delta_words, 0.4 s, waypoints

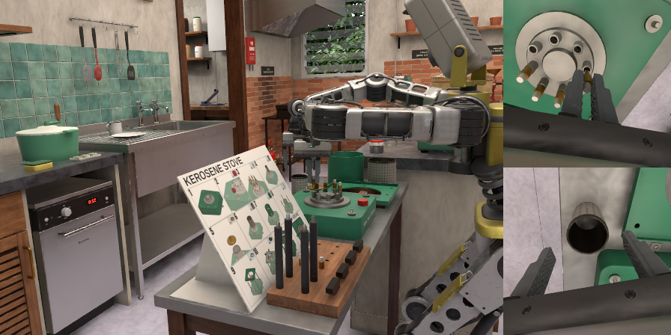R 160 312 1542, 1 100 0, 99 -1 -15, 83. L 178 308 1294, 0 100 0, -96 0 29, 11. Base. Camera 1207, -1 20 98, 100 4 0

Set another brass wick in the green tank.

L down 16 close 11
